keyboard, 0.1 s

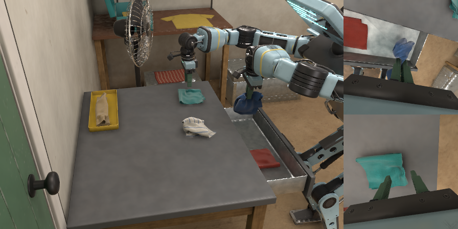R 67 728 1474, 1 100 1, -17 -1 99, 50. L 323 701 1274, -3 98 17, -18 -18 97, 4. Base. Camera 1554, -1 53 85, 100 2 0

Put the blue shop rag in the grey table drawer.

R> f2 s1 L> a1 f7 w3 x1
